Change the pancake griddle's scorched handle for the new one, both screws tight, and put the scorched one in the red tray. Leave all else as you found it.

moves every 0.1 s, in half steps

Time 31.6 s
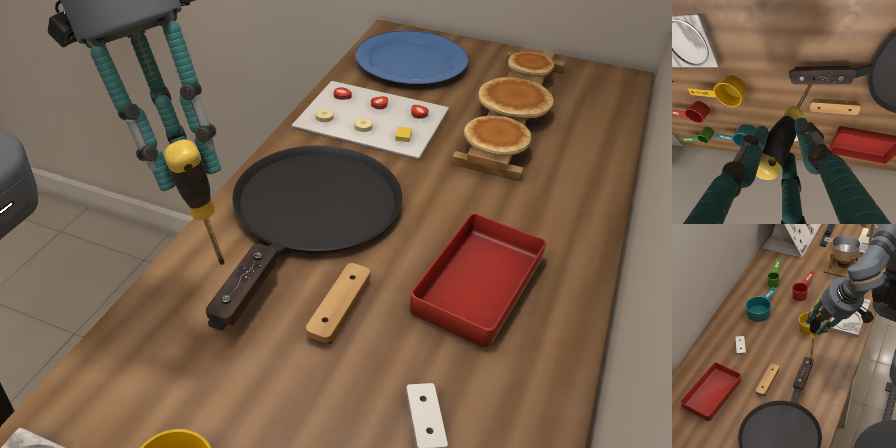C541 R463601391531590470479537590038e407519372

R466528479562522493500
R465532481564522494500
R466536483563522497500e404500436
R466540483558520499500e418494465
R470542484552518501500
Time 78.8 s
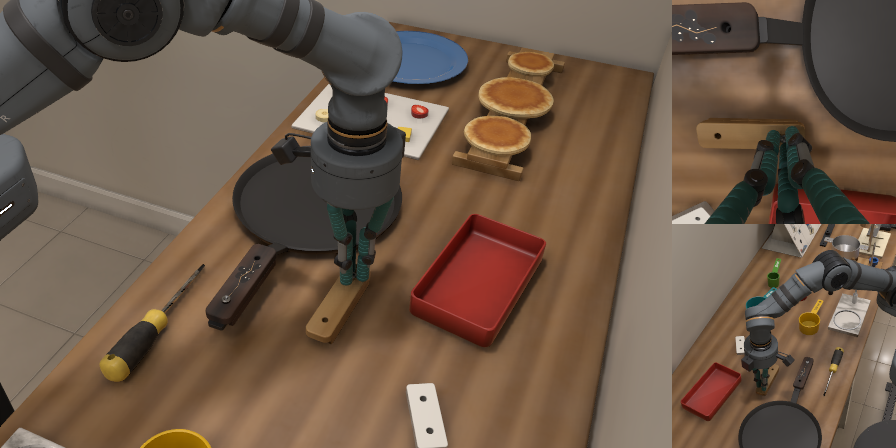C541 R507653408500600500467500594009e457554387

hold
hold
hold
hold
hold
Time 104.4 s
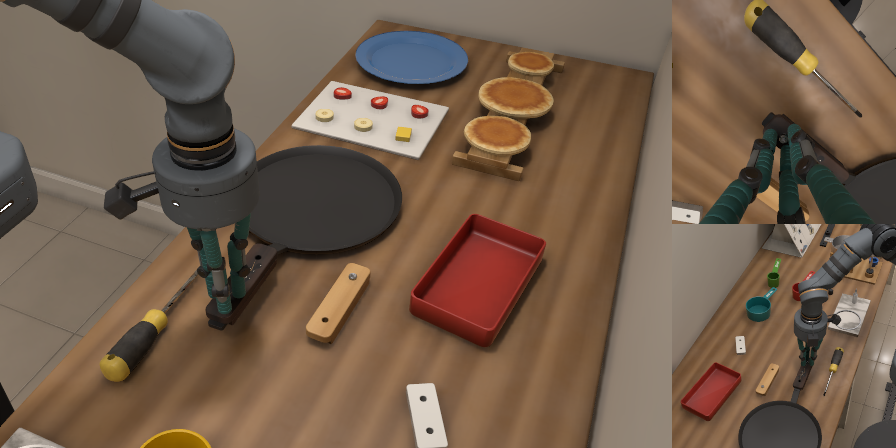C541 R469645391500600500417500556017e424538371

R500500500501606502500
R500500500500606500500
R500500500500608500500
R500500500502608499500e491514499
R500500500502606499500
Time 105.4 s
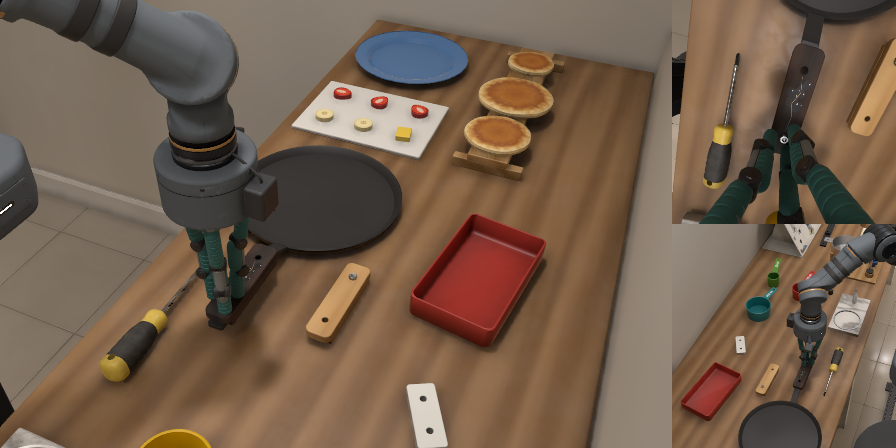C541 R469645390499600500586501550017e421543371

R500500500502606499500e487512499
R500500500502608499500
R500500500500608500500
R502500499500606500500
R500500500500606500500
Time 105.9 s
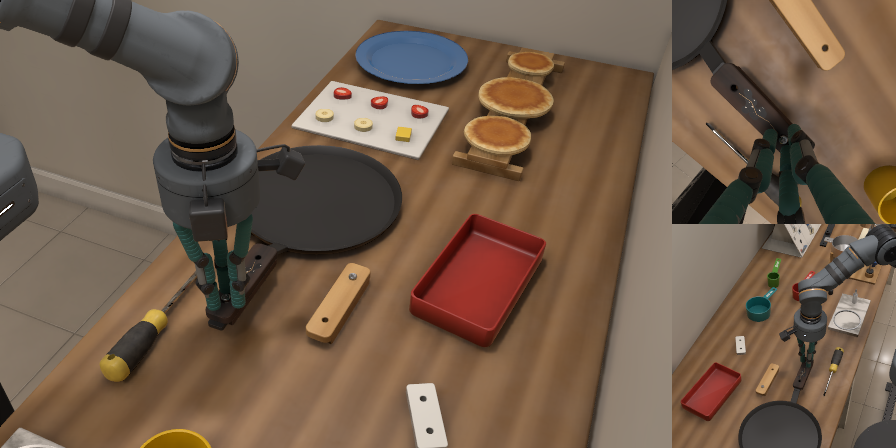C541 R469645390500600500593500463017e419546371

R498500501500608500500e491514504
R500500500500608500500
R500500500502606499500
R500500500502582499500
R502500499500540500500
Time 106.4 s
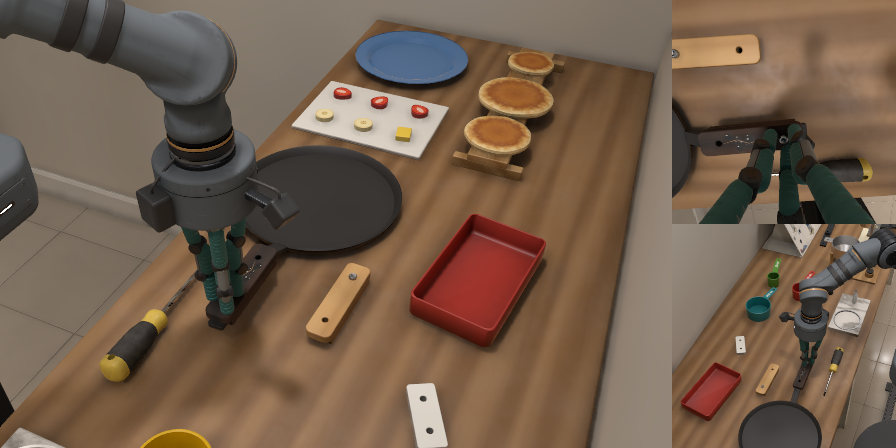C541 R469645390500600500525500403017e417549371

hold
hold
hold
R498500501500500500490
hold
hold
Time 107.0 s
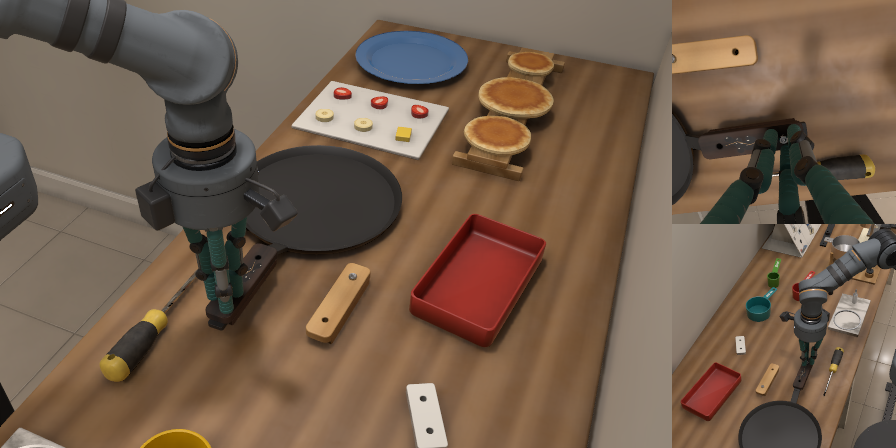C541 R469645391500600500520500402013e418549372

hold
hold
hold
R500498500500500500496
hold
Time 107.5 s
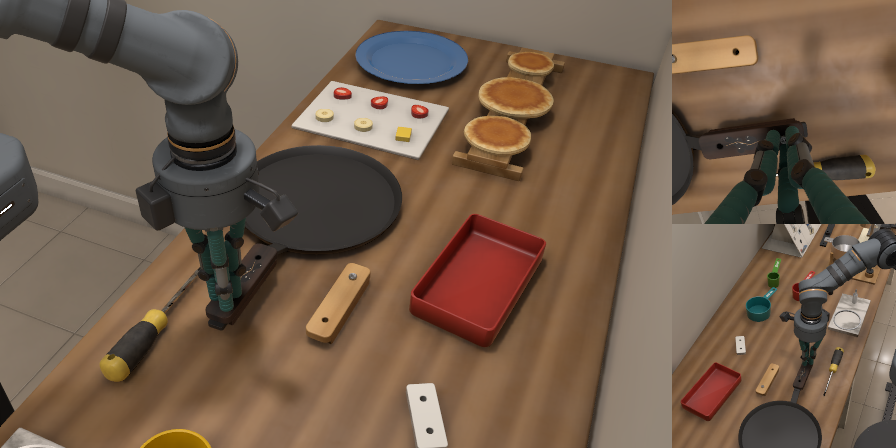C541 R469645391500600500520500402010e418549372

R500498500500476500500
R500498500500432500500
R500498500500402500500
R500498500500394500500e506492498
R500498500499394498500
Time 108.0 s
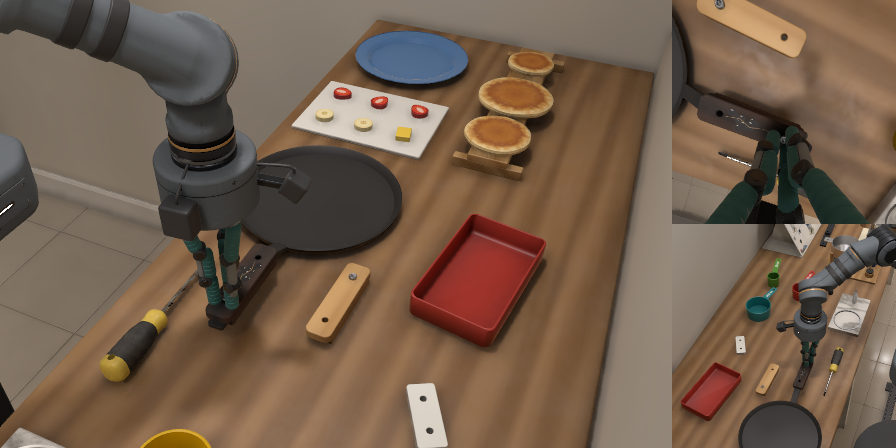C541 R469645391500600500574500433010e419547371

R500498500499394498500
R500498500497392499500
R500500500498392501500
R500500500498394501500e502494499
R500500500500394500500
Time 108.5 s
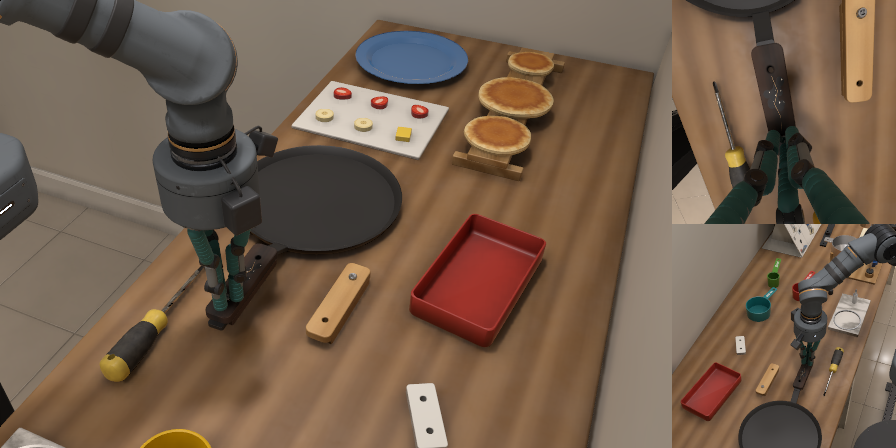C541 R469645390500600500596500527010e420544371

R500500500500392500500
R500500500499392498500
R500500500499394498500
R500500500498394501500
R500500500498392501500
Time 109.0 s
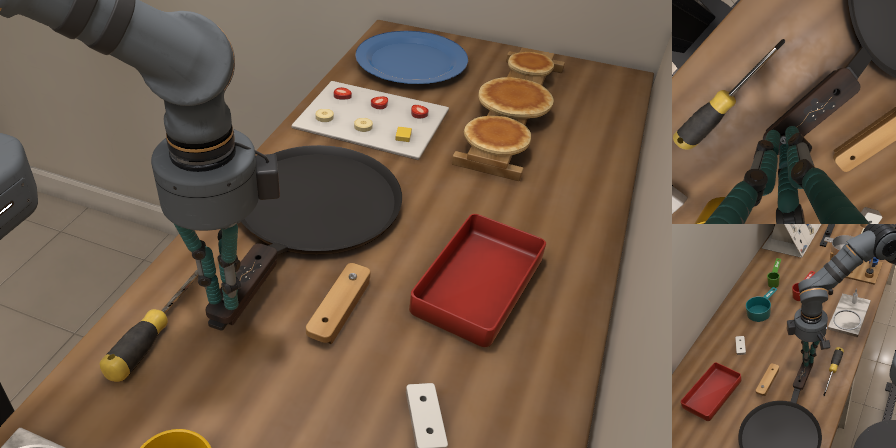C541 R469645390501600500538499593010e422541371

R500500500498392501500e503498501
R500500500499392498500
R500500500499392498500
R500500500498394501500
R500500500498394501500
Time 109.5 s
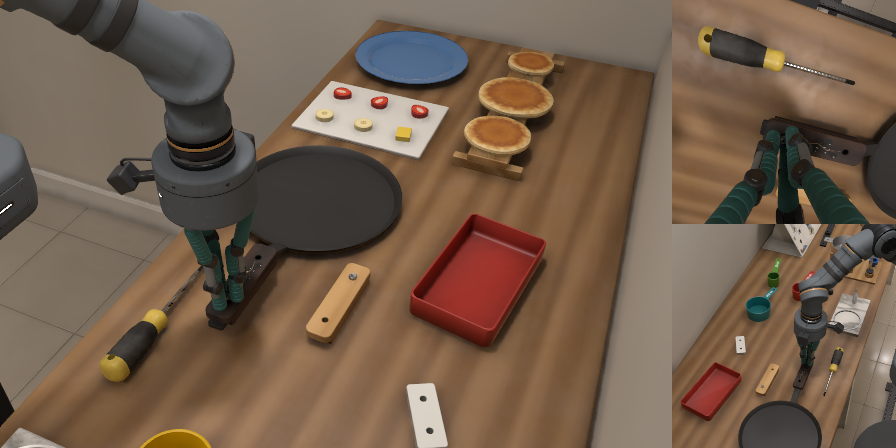C541 R469645390500600500433500575010e423539371

R500500500498392501500
R500500500499392498500
R500500500499394498500e500498500
R500500500498394501500
R500500500498392501500
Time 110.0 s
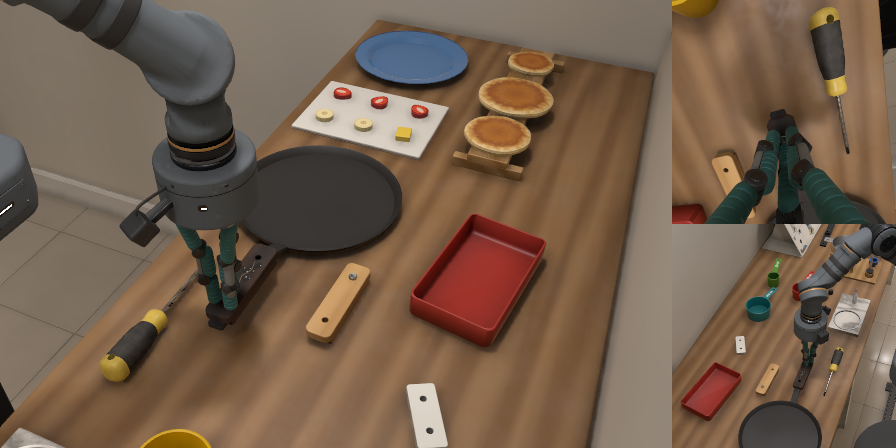C541 R469645390500600500401500483010e425538371

R500500500499392498500
R500500500499392498500
R500500500497394499500
R500500500498394501500
R500500500498392501500e498500501
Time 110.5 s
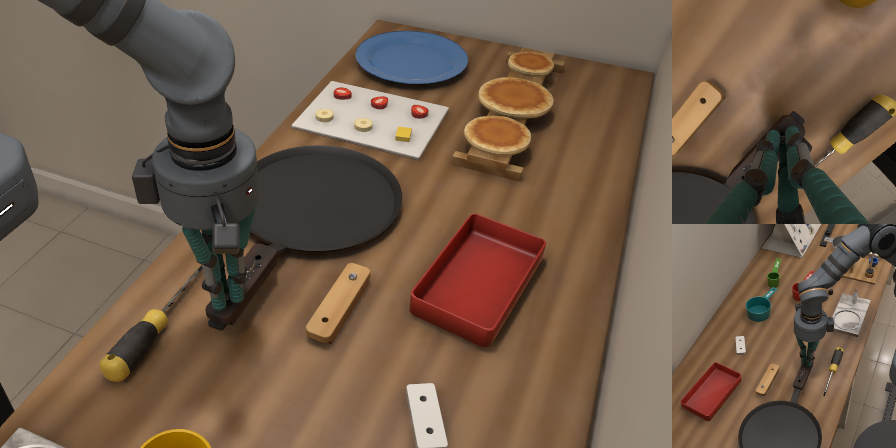C541 R469645390500600500462500408010e426536371

R500500500499416498500
R500500500499460498500
R500500500500490500500
hold
hold
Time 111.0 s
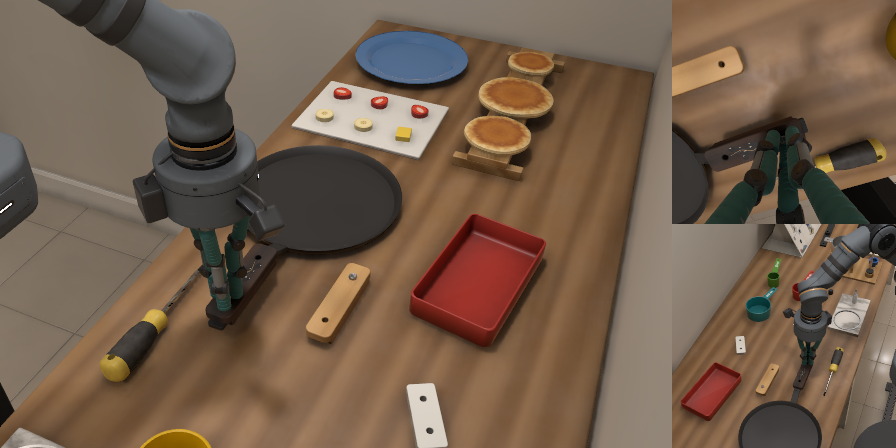C541 R469645390500600500499500400010e426536371

R500500500500500500510
R500500500500500500507
hold
hold
R500500500500516500500
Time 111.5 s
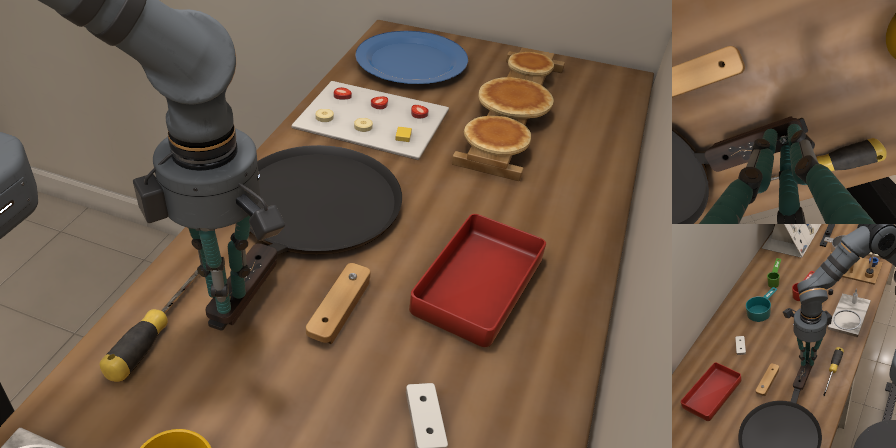C541 R469645390500600500499500400017e426536371

R500500500500544500500
R500500500500564500500
R500500500500568500500
R500500500500552500500
R500500500500526500500
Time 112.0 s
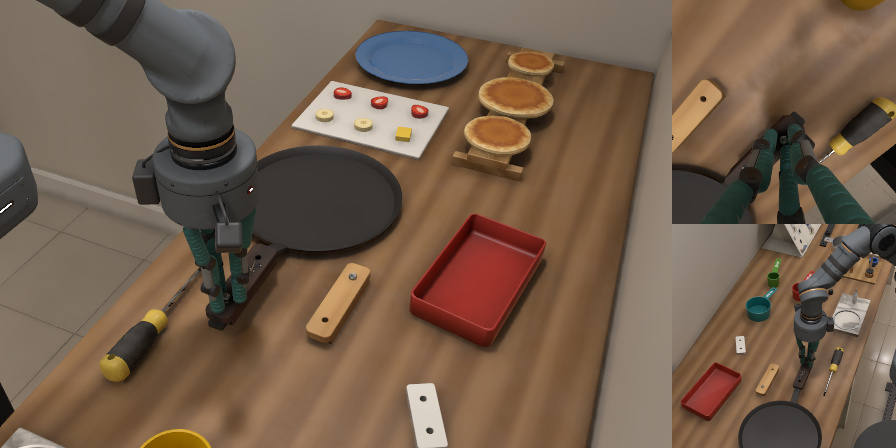C541 R469645390500600500452500412017e425536371

hold
hold
R500500500500500500490
hold
hold
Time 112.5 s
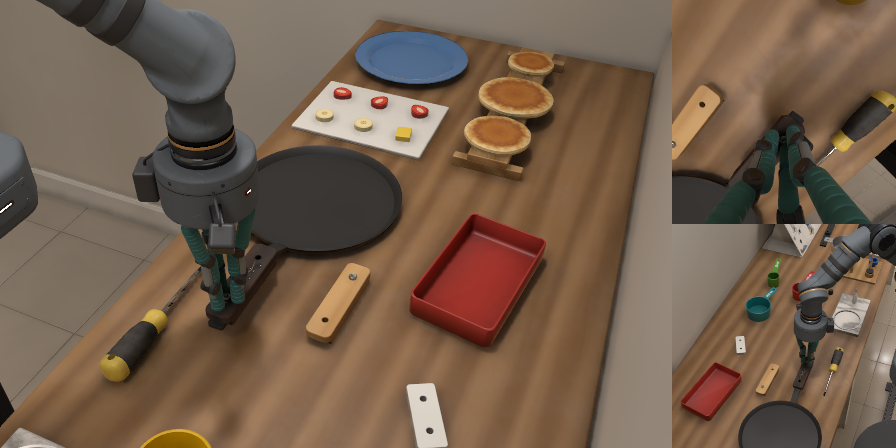C541 R469645390500600500449500414011e425536371

hold
hold
R500500500500500500496
R500500500500494500500
R500500500500464500500
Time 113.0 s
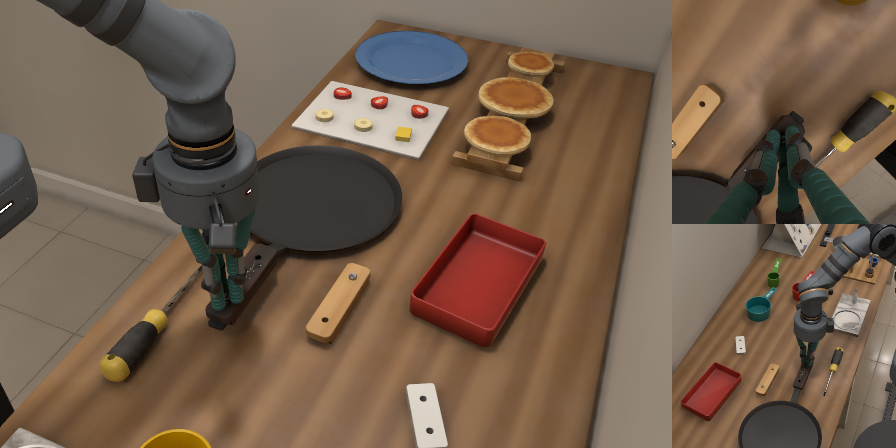C541 R469645390500600500450500413010e425536371

R500500500500438500500
R500500500500454500500
hold
hold
hold
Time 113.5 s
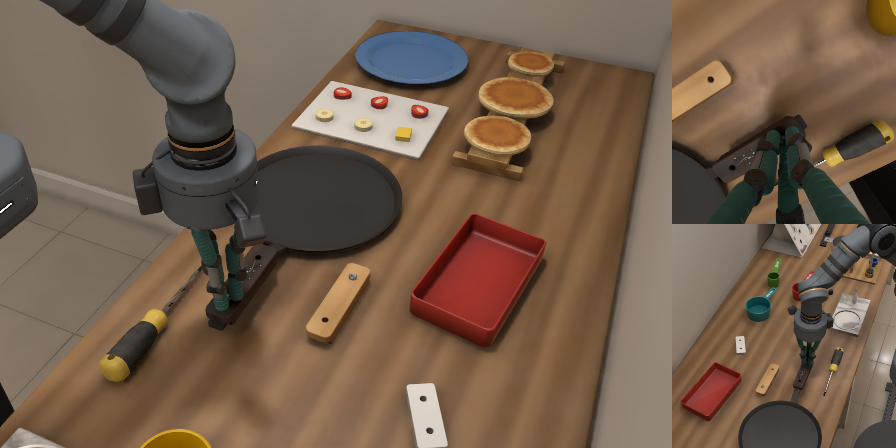C541 R469645390500600500478500402010e426535371

R500496500
R500492500
hold
hold
hold
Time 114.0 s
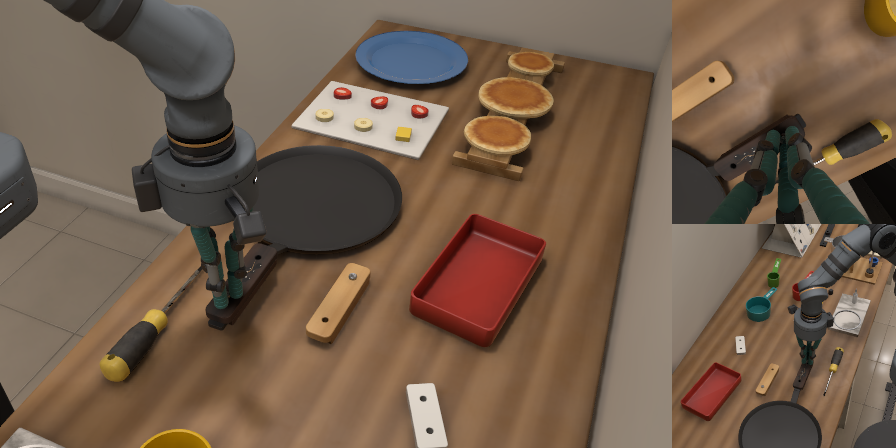C541 R469644390500600500478500402010e425535371

R501484502
R501468502500504500500
R509464501500524500500
R521474498500550500500
R532486498501574502500e514512499
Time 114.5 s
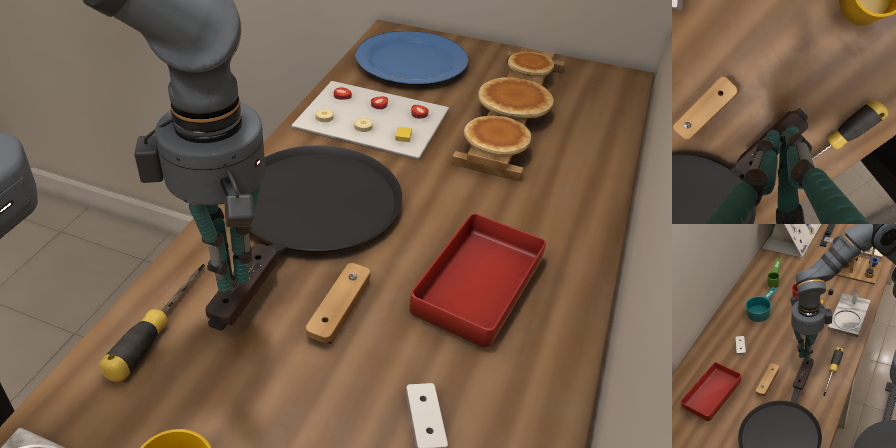C541 R471637390500600500460500408010e425533370

R539496500501590502500e525520503
R540500499500598500500e527520504
R540502499500600500500e529518502
R540502497500600500500
R542500499501600497500
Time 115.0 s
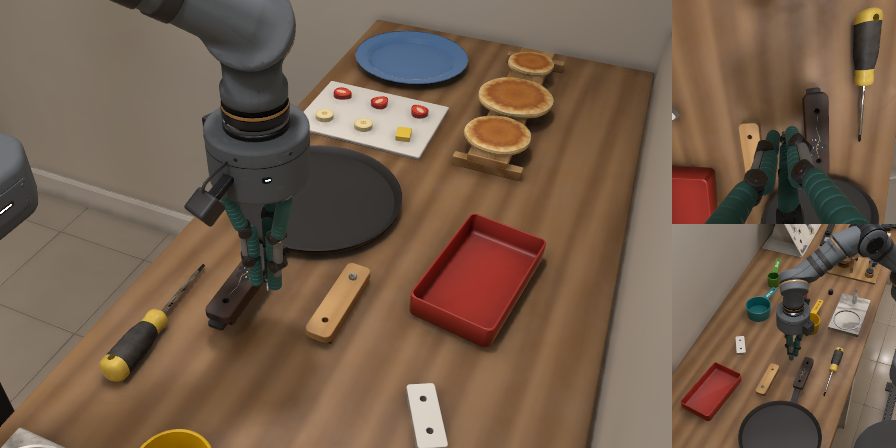C541 R483637390499600500401499484010e432538371

R542500499501600497500
R540500499500600500500
R542500499500600500500
R540502499500598500500e527524503
R537504501501596497500e522526502
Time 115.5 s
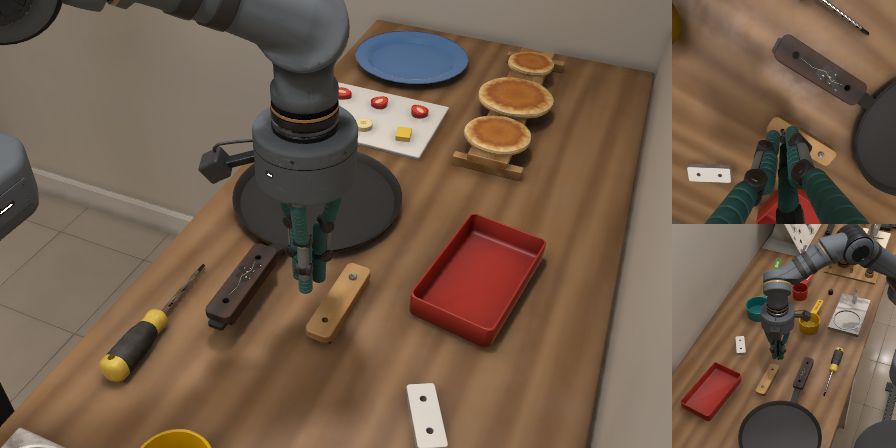C541 R494637390499600500429499570010e441544372

R530510499501592497500
R519524499500582500500
R508536499500568500500
R504536500501554497500
R500528500501540497500
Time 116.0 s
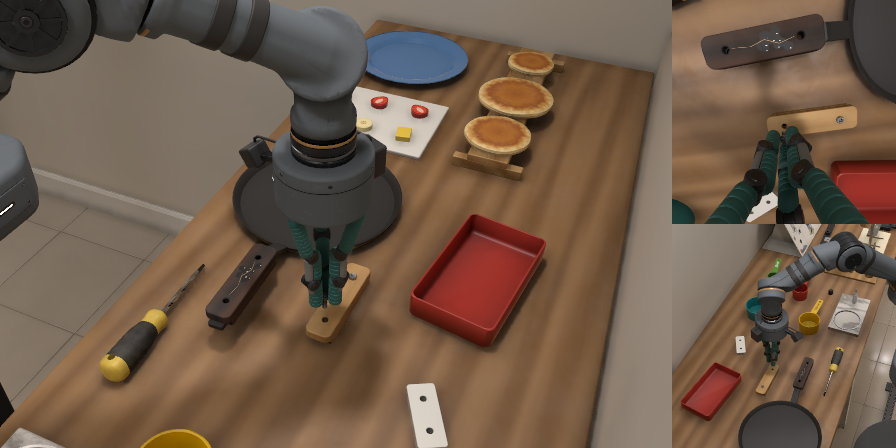C541 R498645390500600500487500599010e445549373

R498516501500522500500
R500506500500508500500
hold
hold
R500510500
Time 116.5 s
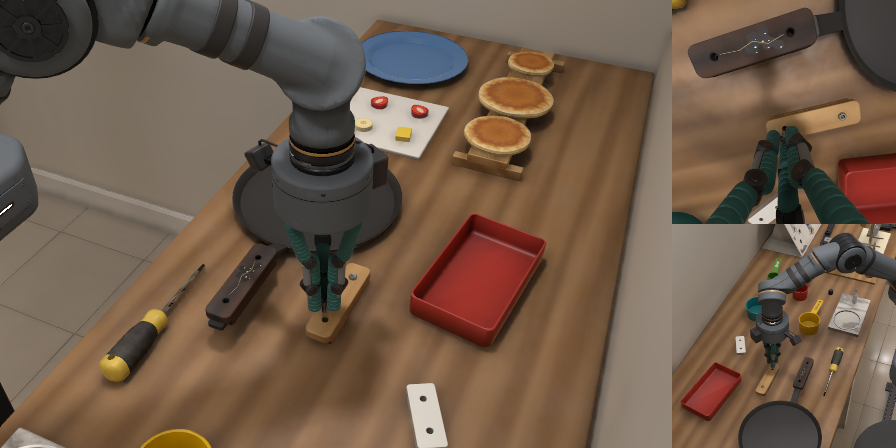C541 R498646390500600500493500600010e446551373

R501520502
R499522503
R500514500
R500506500
hold
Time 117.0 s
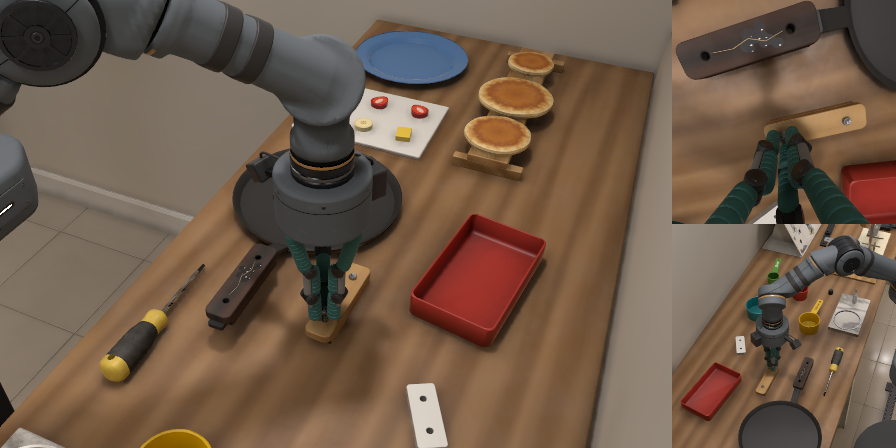C541 R498650390500600500493500600010e446552373

R500500500
hold
R500500500
R500506500
R500512500
R500514500
R500512500
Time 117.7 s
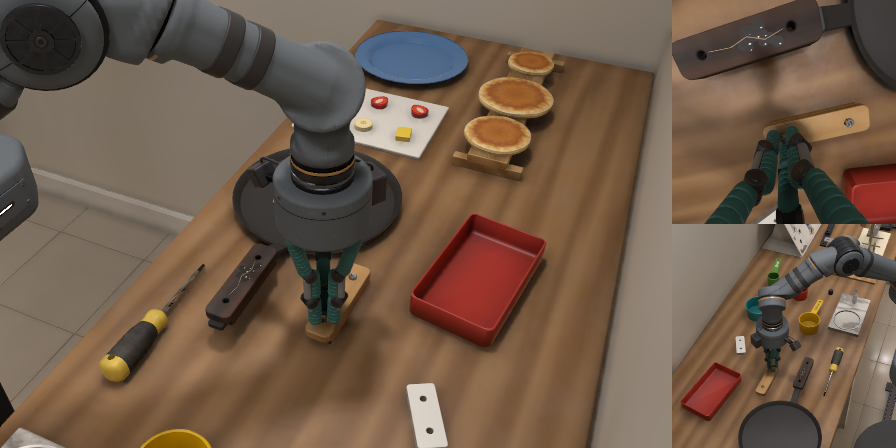C541 R498652390500600500493500600010e447554373

hold
hold
hold
R500500500500500500510
R500500500500500500507
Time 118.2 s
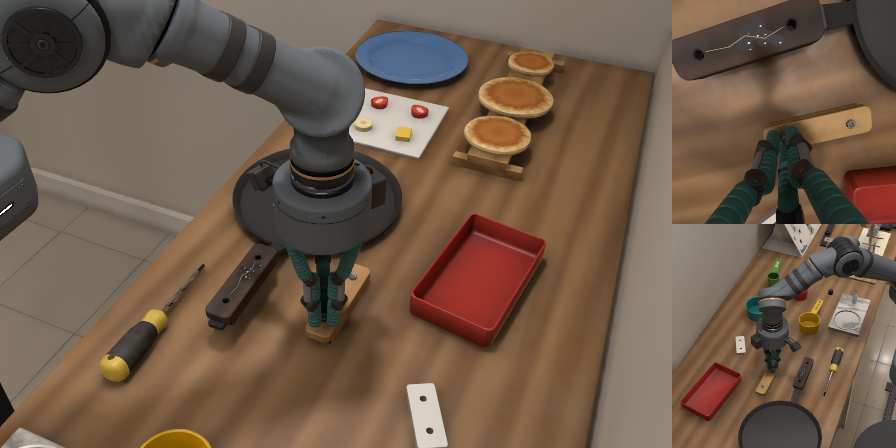C541 R498653390500600500493500600011e447554373

hold
hold
R500496500
R500490500
R500488500
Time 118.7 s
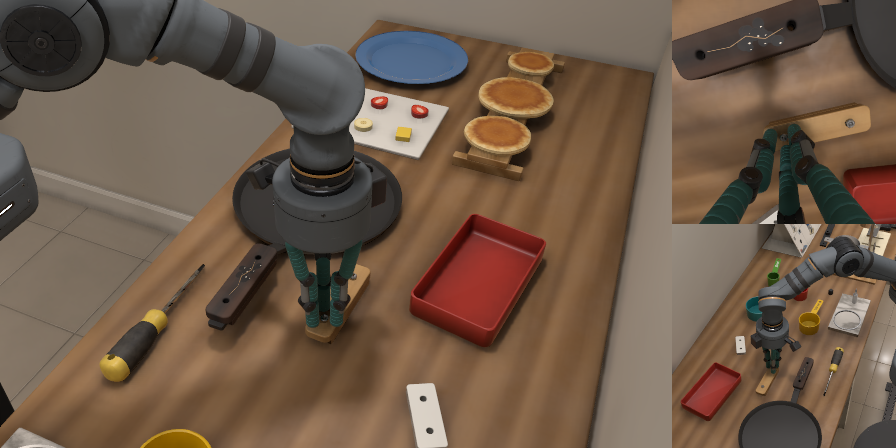C541 R498652390500600500493500600017e447553373

hold
hold
R500500500
hold
R500486500502500499537
R501464502506502498500
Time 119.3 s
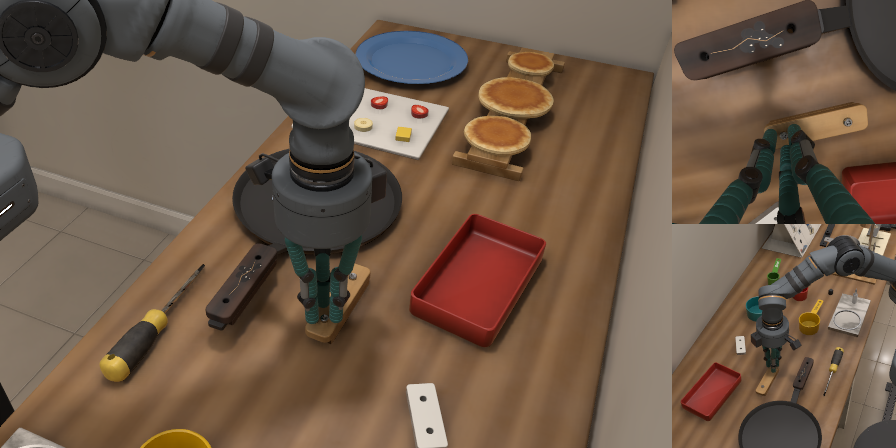C541 R498650390500600500493500600018e446552373

R491446504515508494500
R474440510526516490500
R457452517538522487500
R442472522549526488500e404478445
R435488525554526490500
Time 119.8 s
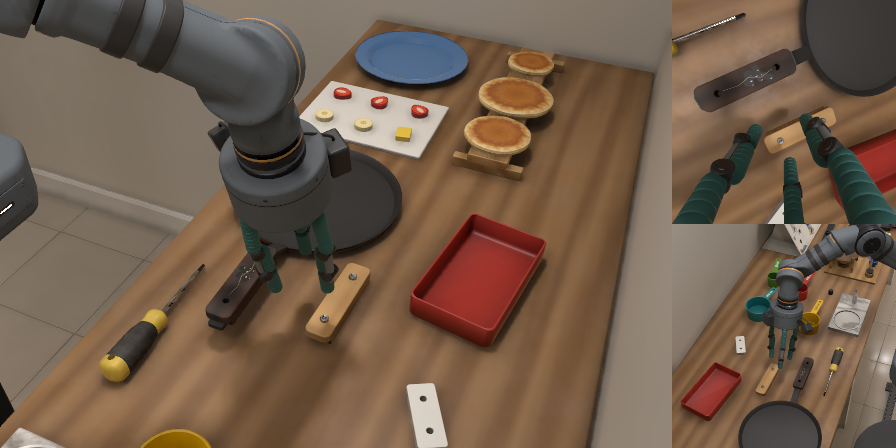C541 R491638393510597522505477597053e428543362

R433492526555526492500
R437494525555524492500
R440496521554522494500
R456502515548518496500
R480514510536512499500e498530477
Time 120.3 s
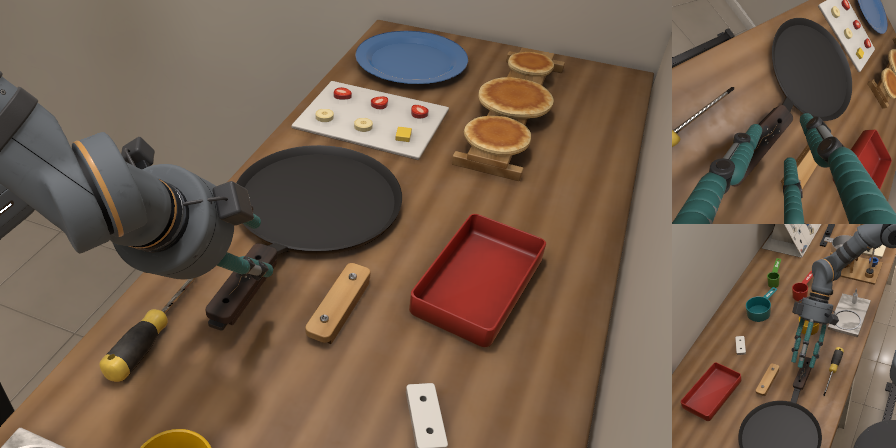C541 R473637400527573563523432569054e409544354

R495518504523506500500e514520480
hold
R500502500503500501500
R498500501
hold
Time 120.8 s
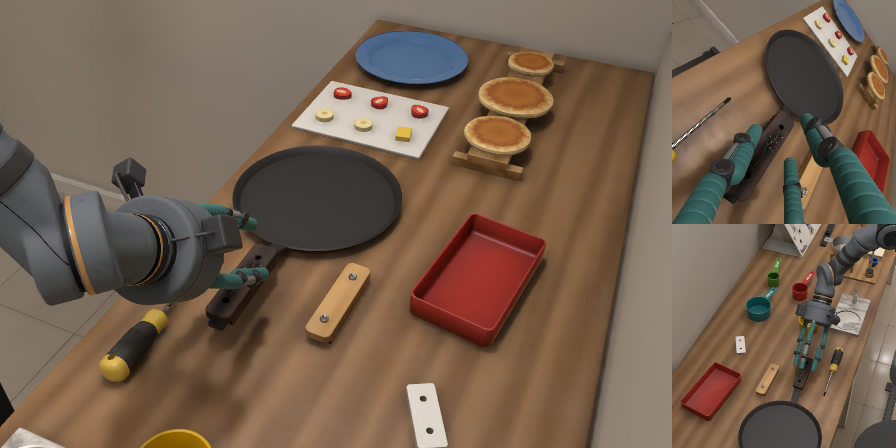C541 R473639401529566569525425561054e411547351

hold
hold
hold
hold
hold
